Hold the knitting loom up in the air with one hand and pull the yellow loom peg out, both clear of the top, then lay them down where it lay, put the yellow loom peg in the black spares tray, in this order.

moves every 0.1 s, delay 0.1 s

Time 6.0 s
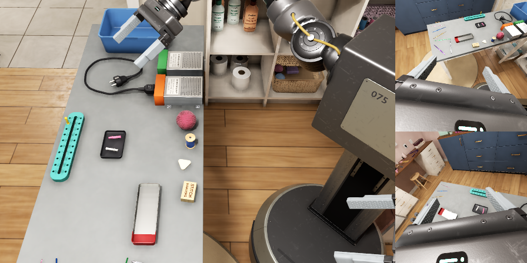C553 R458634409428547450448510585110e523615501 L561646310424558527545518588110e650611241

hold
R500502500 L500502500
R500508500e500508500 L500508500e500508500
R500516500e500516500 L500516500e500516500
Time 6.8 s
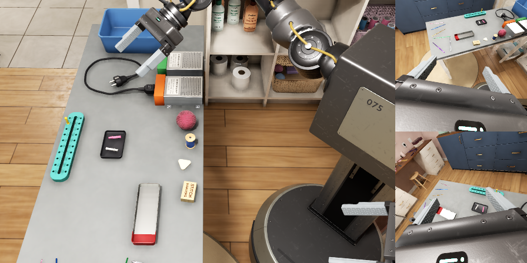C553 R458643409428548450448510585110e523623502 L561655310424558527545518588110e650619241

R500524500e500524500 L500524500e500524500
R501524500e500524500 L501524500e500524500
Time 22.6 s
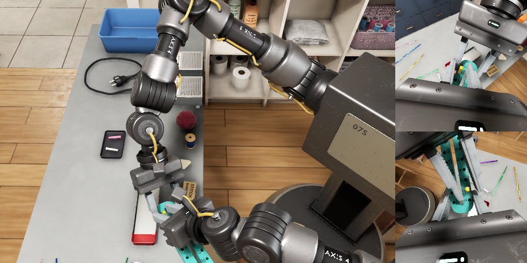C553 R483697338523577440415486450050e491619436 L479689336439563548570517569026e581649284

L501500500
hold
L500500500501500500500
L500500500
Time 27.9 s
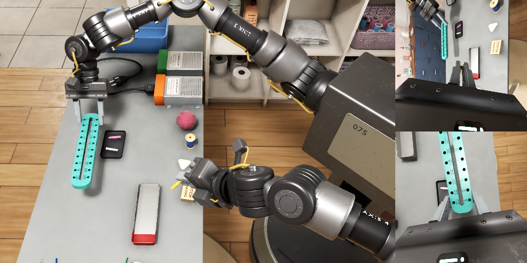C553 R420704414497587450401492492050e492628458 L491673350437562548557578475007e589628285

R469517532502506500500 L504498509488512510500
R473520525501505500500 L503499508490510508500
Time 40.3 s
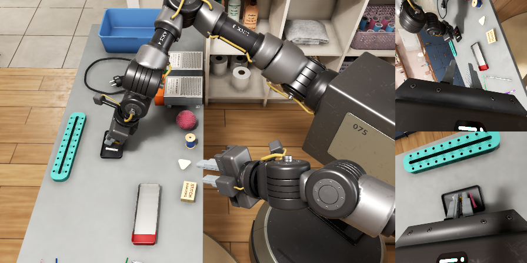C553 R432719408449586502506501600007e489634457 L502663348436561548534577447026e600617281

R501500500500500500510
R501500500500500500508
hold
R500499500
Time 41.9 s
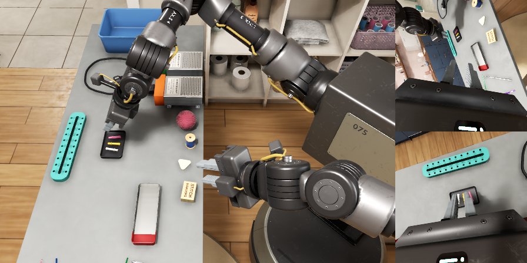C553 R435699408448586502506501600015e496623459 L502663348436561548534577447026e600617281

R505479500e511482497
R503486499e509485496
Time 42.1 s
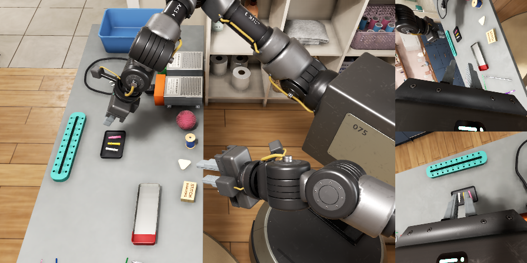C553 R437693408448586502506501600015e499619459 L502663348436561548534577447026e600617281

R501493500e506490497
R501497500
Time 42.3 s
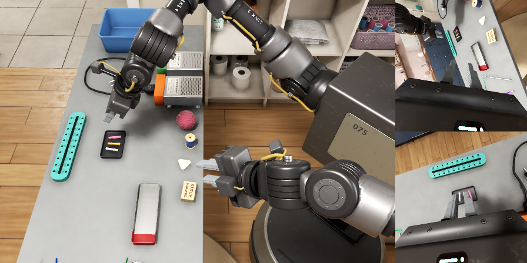C553 R437690408448586502506501600015e500615458 L502663348436561548534577447026e600617281

hold
hold
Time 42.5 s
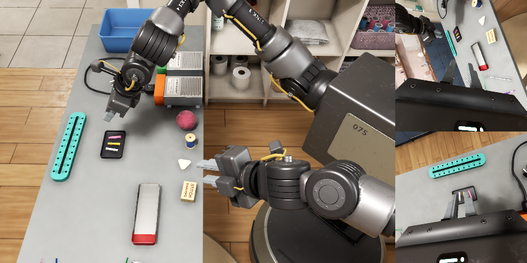C553 R437689408449586502506501600015e501614457 L502663348436561548534577447026e600617281

hold
hold
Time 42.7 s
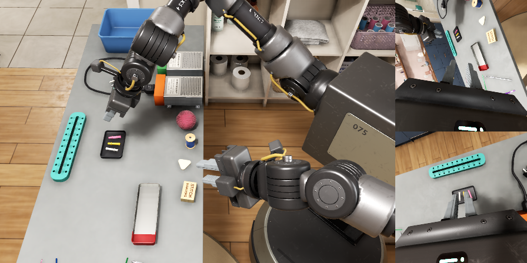C553 R437689408449586502506501600015e501614458 L502663348436561548534577447026e600617281

hold
hold
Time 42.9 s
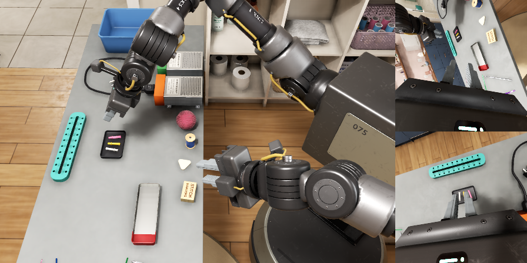C553 R437689408449586502506501600015e501614458 L502663348436561548534577447026e600617281

hold
hold
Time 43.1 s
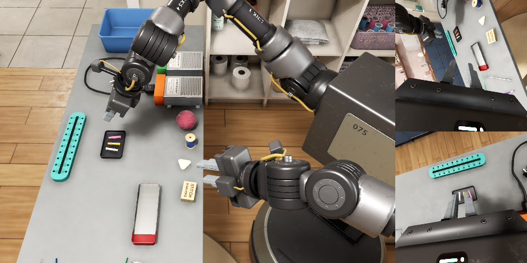C553 R437689408449586502506501600015e501614458 L502663348436561548534577447026e600617281

hold
hold
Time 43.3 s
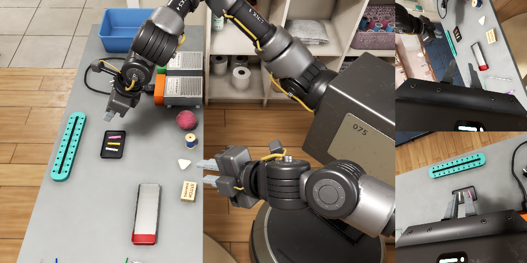C553 R437689408449586502506501600015e501614458 L502663348436561548534577447026e600617281

done
